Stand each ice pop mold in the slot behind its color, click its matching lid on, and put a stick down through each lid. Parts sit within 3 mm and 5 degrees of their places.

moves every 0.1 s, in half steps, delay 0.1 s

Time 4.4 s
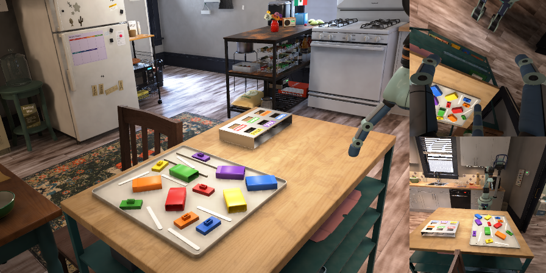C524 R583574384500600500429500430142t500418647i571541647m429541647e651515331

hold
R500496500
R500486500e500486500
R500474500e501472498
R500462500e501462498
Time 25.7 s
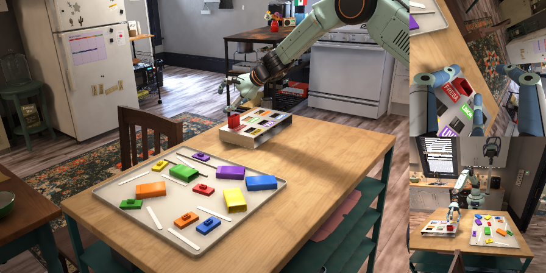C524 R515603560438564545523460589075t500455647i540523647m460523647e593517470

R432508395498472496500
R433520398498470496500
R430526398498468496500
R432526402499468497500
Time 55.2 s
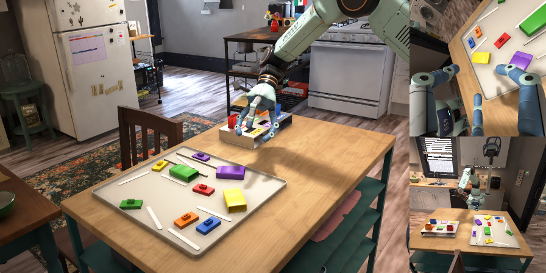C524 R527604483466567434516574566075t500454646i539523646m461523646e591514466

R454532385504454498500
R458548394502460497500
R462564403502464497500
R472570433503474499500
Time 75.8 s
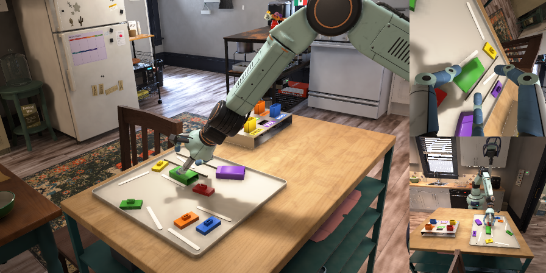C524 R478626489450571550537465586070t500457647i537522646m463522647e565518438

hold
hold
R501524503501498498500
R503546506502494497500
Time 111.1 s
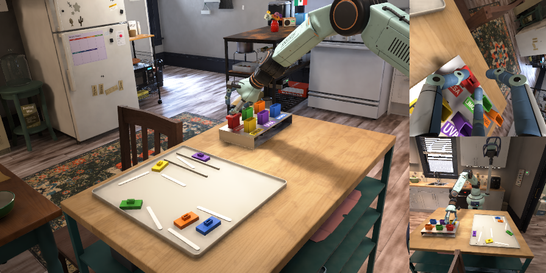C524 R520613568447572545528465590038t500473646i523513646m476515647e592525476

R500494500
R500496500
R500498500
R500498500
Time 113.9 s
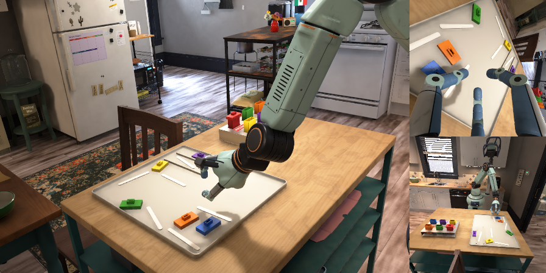C524 R497622441449568553540464584040t500472647i524514646m475514647e572503414

R490540446503494499500
R494532471
R496516486
R499506495
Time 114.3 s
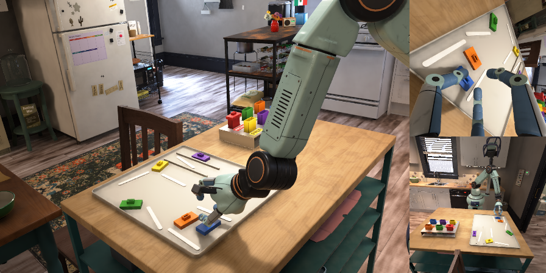C524 R495628431447566553537462585040t500472647i524514646m475514647e566509406

R501502498500498500500
hold
hold
R499518506498500499500
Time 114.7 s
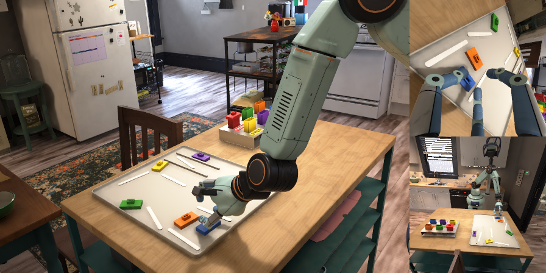C524 R495629430447566552536462585040t500472647i524514646m475514647e565510405

R497534510
R498538508
R498532503
R500518500
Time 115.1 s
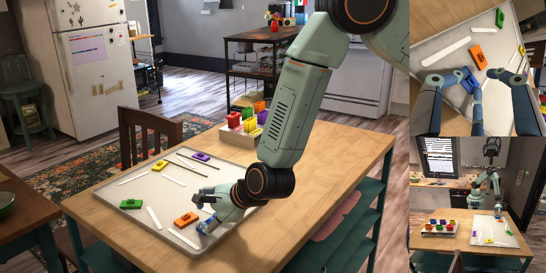C524 R494635432447567552536462585040t500472647i524514646m475514647e562514406

hold
Rt500503501i497498501m504497500
hold
Rt500503501i496498500
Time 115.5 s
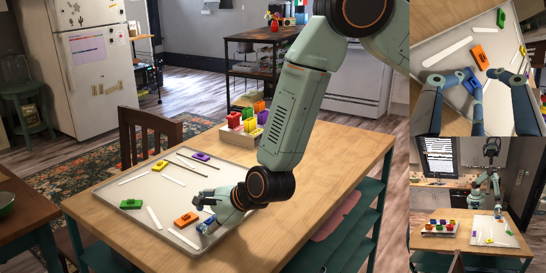C524 R494636431447567552536463585035t500476646i523513647m478514647e561515406

Rt500503501i495497500m499499500
Rt500501500i497498499m502497499
Rt500503498i494497497m506495497
Rt500503498i493496496m508494497
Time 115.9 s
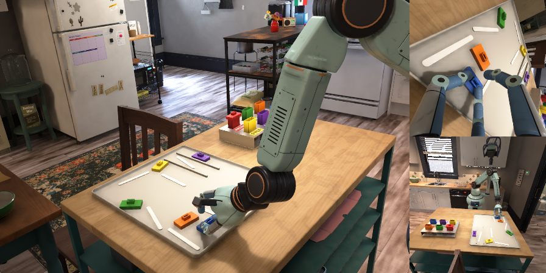C524 R494637431447567552536463585027t500481646i518510646m480513646e561515406

R499502502
R499494502t500501500i498499500m503497499
R500484500t500500501i502501502m500498500
R500472500
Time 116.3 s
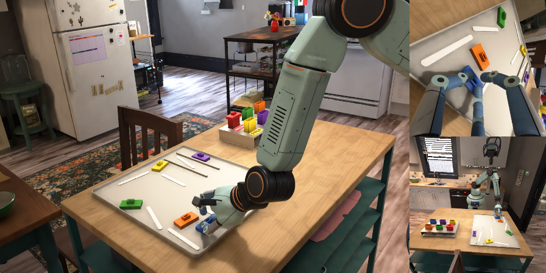C524 R494636432447567552536462585019t500481645i513507644m484511645e561515406

R500462500t500502500i501501501
R500460500m502498500
R500466500t500503499
R500476500i499499499m503498499
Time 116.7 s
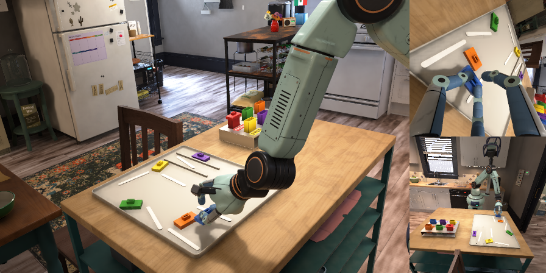C524 R494628432447567552536462585021t500482646i514508645m483510646e565510407

R500486500i499499500
R500494500
hold
hold
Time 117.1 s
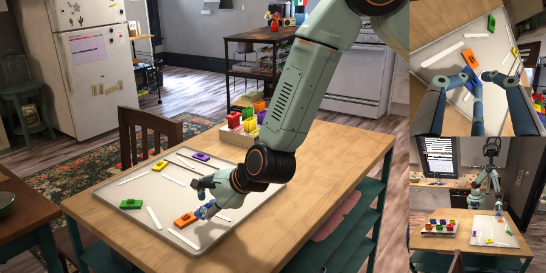C524 R494626432447567552536462585020t500482646i514508645m483511646e567507407

R508474521499502502500
R521450547497504501500
R534450573497508498500
R540466591496510495500
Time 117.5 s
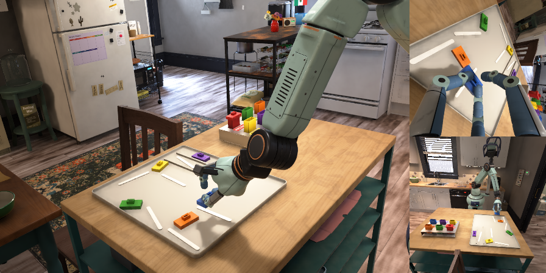C524 R497619438448568552538464585020t500482646i514508645m483511646e572503410

R540478598495510492500
R540486598495508492500
R544490603493508491500
R545492601493508491500
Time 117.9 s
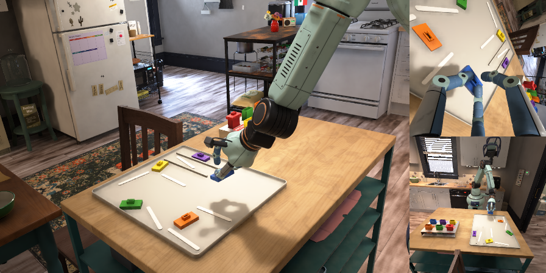C524 R506615459455572553542465584020t500482646i514508645m483511646e580497420

R545492601492506493500
R544492603491506495500
R544492603493504496500
R543492600493502496500t500503499m502496499
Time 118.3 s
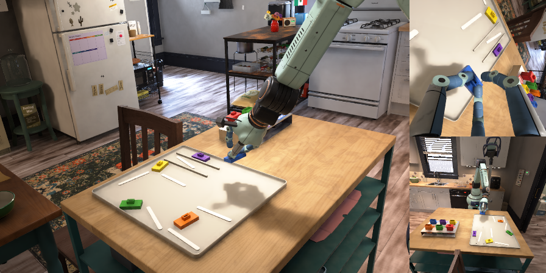C524 R516613481461577550544468584020t500482646i514508645m483511646e587494430

R543492600494502499500
R545492601494500499500
R543492600496498500500
R543492600497498501500
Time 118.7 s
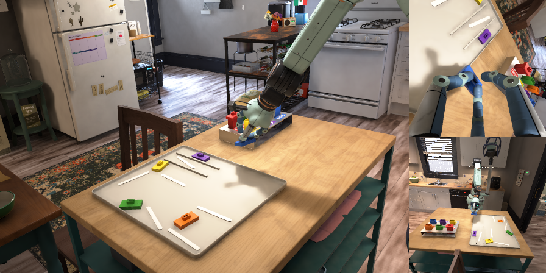C524 R526612503462580546544472586020t500482646i514508645m483510646e593494440

R546494599496496502500
R546494599498496503500
R546492604500494504500
R547490609502492508500
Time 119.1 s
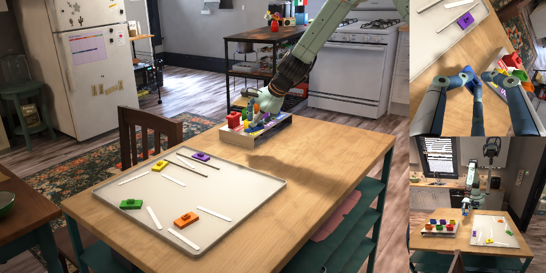C524 R536610525459581542541475588020t500482646i514508645m483510646e598497450

R551490614505492508500
R551492611507492509500
R547492609508492507500
R549492610509490508500
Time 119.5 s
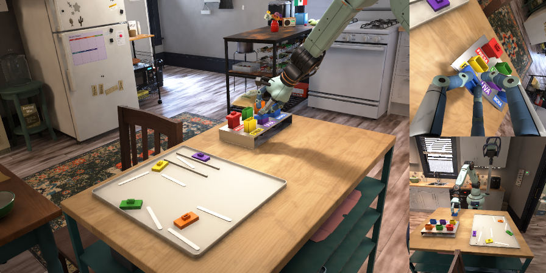C524 R546608549452577542537475589020t500482646i514508645m483510646e604502463

R549492610512490507500
R549492610515492506500i499499499m504497498
R550496608517494507500
R550500608517494507500
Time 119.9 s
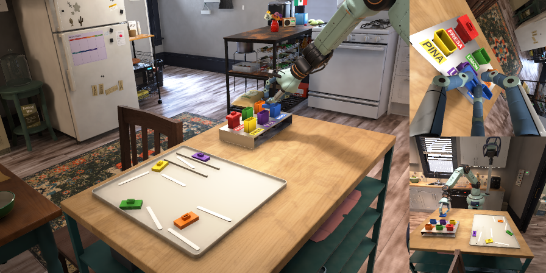C524 R557607573445571545532468589019t500482646i513507645m483510646e610512475

R538510585513496505500t500504499i498499499m504496498
R527520557510498503500m505495497
R514520531508498502500t500505498i497499499m506495497
R507512516504500500500t500504498i499500500m505495498
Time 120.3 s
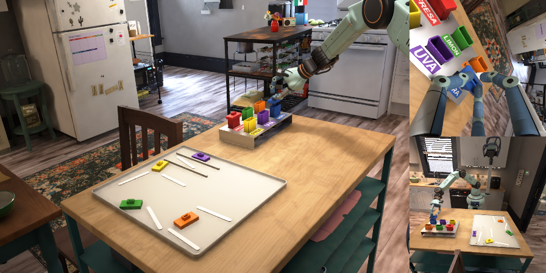C524 R564609589441565548530462588017t500483646i512506644m484511646e616524486

R500504507t500502499i502501501m502497499
Rm501496499
R500500500
hold
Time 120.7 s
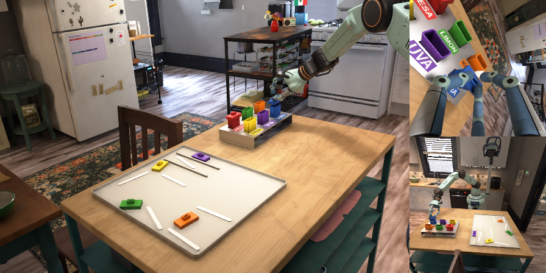C524 R564610591441564549530461587018t500482646i512507644m483511646e616526487

hold
hold
R498512499499502502500
R499522497498506503500
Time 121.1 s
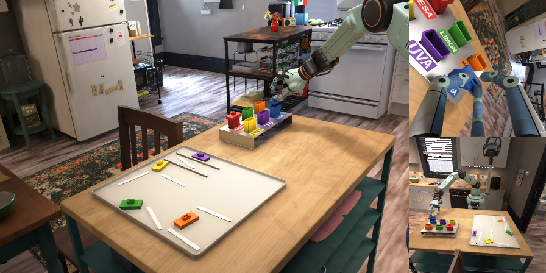C524 R565610591441564549531461587019t500482646i513507645m483510646e616526487

R501520498
R500510500
R500510500
R500512500
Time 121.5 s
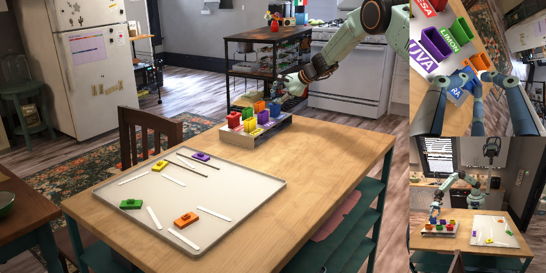C524 R565614591442564550533462586019t500482646i513507645m483511646e616528488

R499518502
R499518502
R501524498
R502530501i499500500m502494499
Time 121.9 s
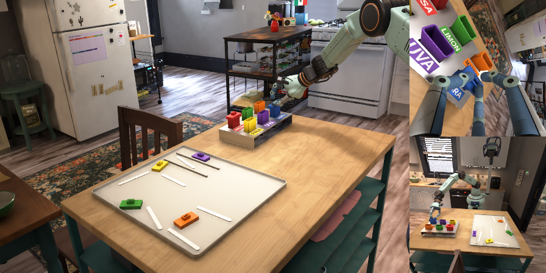C524 R564616591441563550533462586018t500484645i513507645m485513646e615529488

R501534503t500501500i498499499m504493498
R501536503i497499499m504492498
R502536504t500500501i497498499m505490498
R501532505m505489497
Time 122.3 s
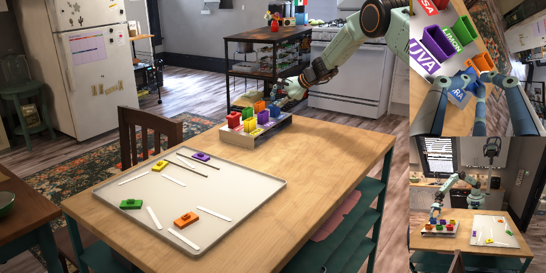C524 R564617590441563551534462586015t500488643i511506644m486517645e615530489

R501522505i498499499
R501510505t500498501m503491498
R501500505t500499500i501500500m501497499
R501492505i502501501m499501500
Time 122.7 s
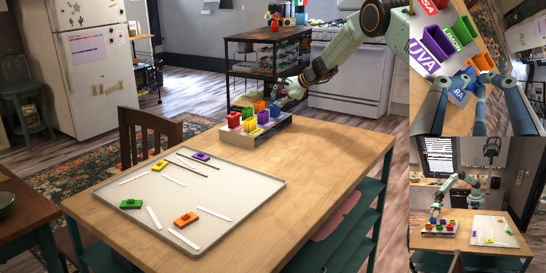C524 R564617590441563550533462586013t500488643i509505643m486516646e615529488

R501490503t500499500i504502501m498503500
R501490503t500497500i505503501m497504500
R500490500t500488502i511507502m491502501
R500490500t500488503i511506502m492498501
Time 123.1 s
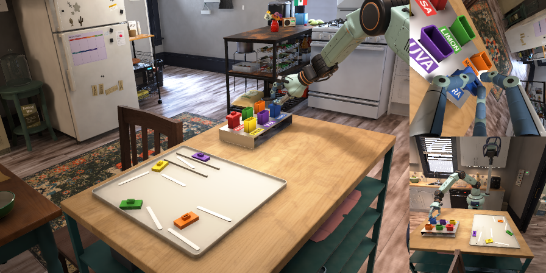C524 R565615591442564550533462586021t500485643i513507644m483519646e616528488

R500492500t500490503i509505502m494496501
R500492500i505503501
R500492500t500497501i503502501m499498500
R500492500
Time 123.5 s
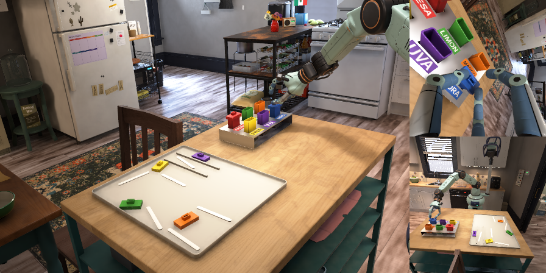C524 R564613591442564550533462586039t500473646i523513646m476516647e616527488

R500494500
R500496500
R500496500
hold
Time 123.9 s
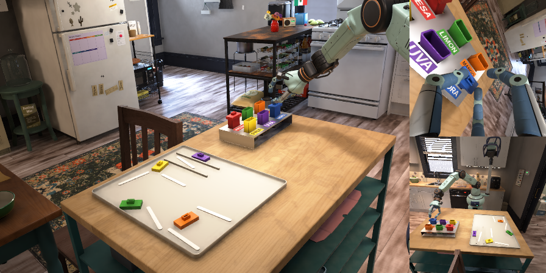C524 R564612591442564550533462586040t500472647i524514647m476515647e616526487

hold
hold
R489478475498500499500
R476456446496502500500
R461462421492504498500
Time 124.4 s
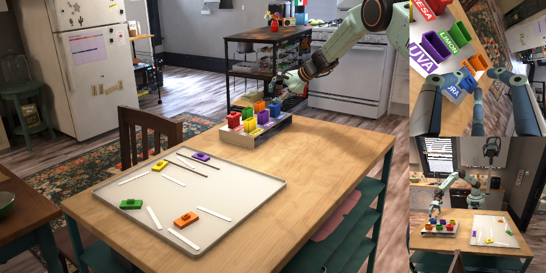C524 R564610589442564550533463587040t500472647i524514647m476515647e615524486

R449484405487504495500
R443500397485506494500
R441508396485506494500
R443512397487506495500
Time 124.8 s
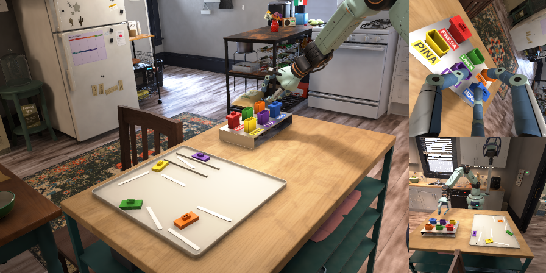C524 R554605569445569547536468588040t500472647i524514647m476515647e610510474

R441514396488508493500
R443514397491508492500
R441514396492508493500
R441514396495508492500
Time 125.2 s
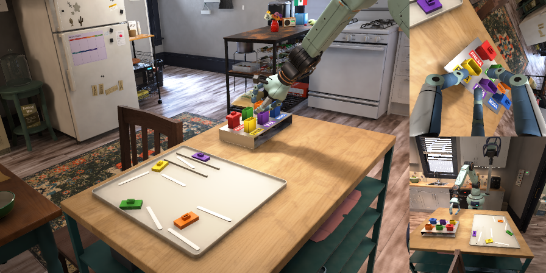C524 R541608547452576544539474588040t500472647i524514647m476515647e603503463

R442516394495506492500
R442518394497506494500
R441516391499506495500
R439516390502504497500
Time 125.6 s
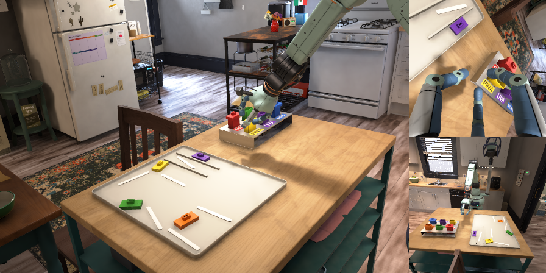C524 R528611524458579545543474586040t500472647i524514647m476515647e595499451

R437518386505504496500
R435518385506504497500
R436518384505502499500
R439516387506500501500
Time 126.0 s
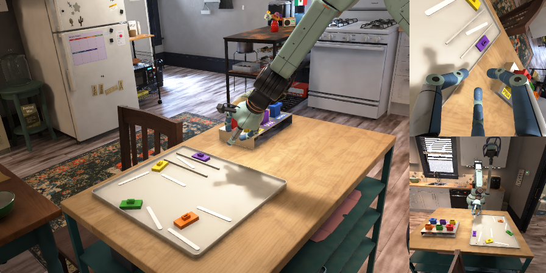C524 R515614500462579549545470584040t500472647i524514647m476515647e586499440

R440516386508500502500
R438516385510498503500
R439516387509498505500
R437516386508496507500
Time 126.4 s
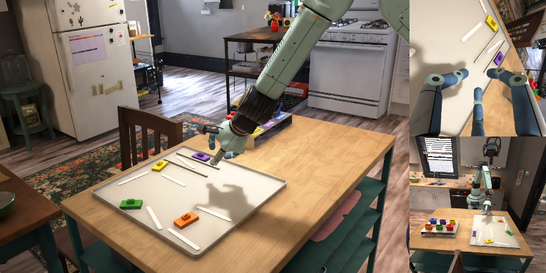C524 R502617475461575553546465582040t500472647i524514647m476515647e577501429

R437516386508494507500
R439520387508494510500
R441526391507494509500
R455534415503494506500
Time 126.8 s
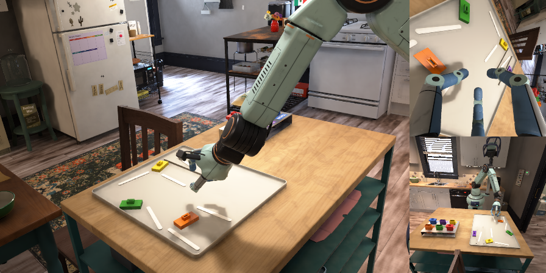C524 R488621451456569557545463581040t500472647i524514647m476515647e567508415

R472538449502496504500
R484530472
R492516486
R496506495499498502500
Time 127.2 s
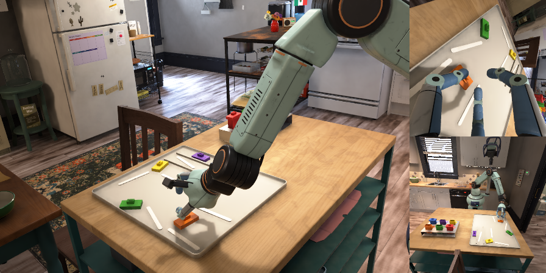C524 R481628437452567557544462581040t500472647i524514647m476515647e561516408

hold
R502500501
hold
R500502500
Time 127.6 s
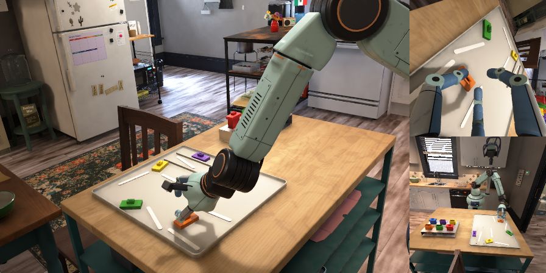C524 R481629437451566557544462582040t500472647i524514647m476515647e560516408

R497518505
R494532510
R495536509
R498532503
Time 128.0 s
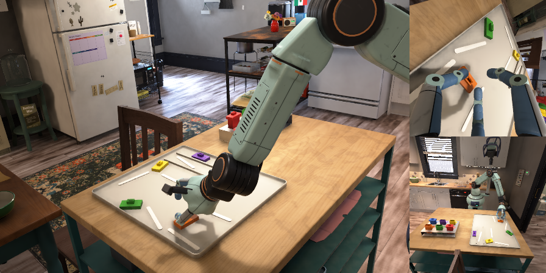C524 R480632438451567557544462582040t500472647i524514647m476515647e558519408

R500520500
hold
R502506501499498497500t500503501i495497500m504497500
Rt500503501
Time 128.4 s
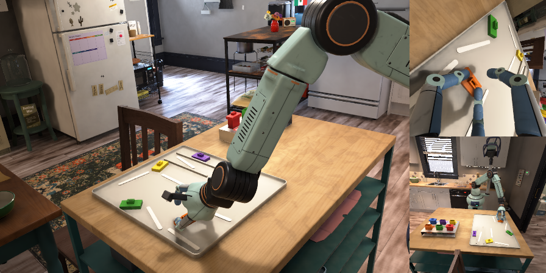C524 R479636438451566557544463582039t500474646i524514647m476515647e557522408

Rt500503501m504496500
Rt500504501i495497500m499499500
Rt500501499i497498498m503497498
Rt500504498i493496497m507494497
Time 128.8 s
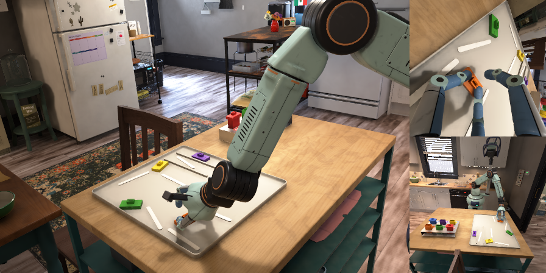C524 R480636438451567556543463582029t500479646i519511647m479513647e557522408

R500498500i494497496m508494496
R500486500t500503499i495498498m506496498
R500470500t500501500i500500501m501499500
R500460500i502501502m499499501
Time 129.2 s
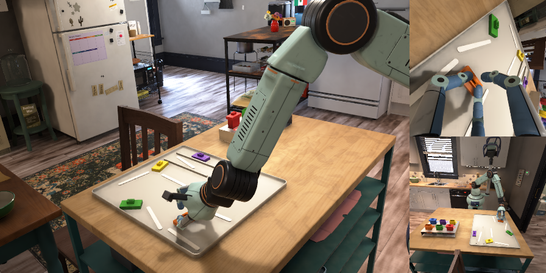C524 R480635438451567556543462582019t500481645i513508643m484510645e557521408

R500460500m500498500
R500466500t500502500
R502478501i500499500m502498499
R500486500
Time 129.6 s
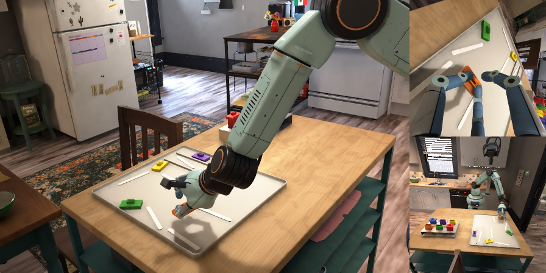C524 R480627438451567556543462582021t500481646i514508645m483510646e561516409

Rt500502499m503498499
Ri499500500
R500500500m503497499
hold
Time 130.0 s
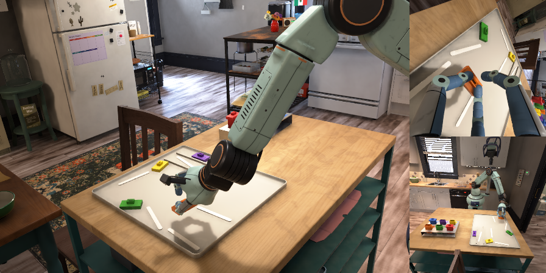C524 R480626438451567556543462582020t500482646i514508645m483511646e562514409

hold
R513484533500504500500
R528470570497506501500
R539470595494508499500
